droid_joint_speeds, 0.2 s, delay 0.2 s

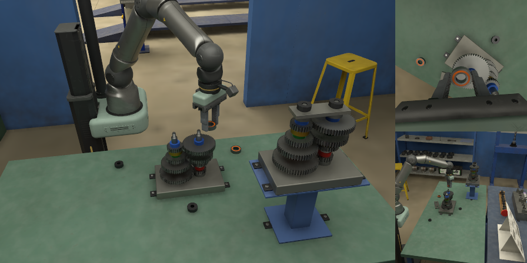R joints 42 30 -23 82 12 71 -17, 341 -478 233, 0 0 -100, -76 -65 0, 41. Torso joints 477. Base. Camera 170 -1362 797, 12 83 -55, 99 -16 -2

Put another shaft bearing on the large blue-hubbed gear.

[0.03, -0.06, -0.02, 0.11, -0.01, -0.05, -0.07, 0.72, 0.000, 0.000, 0.000, 0.00]
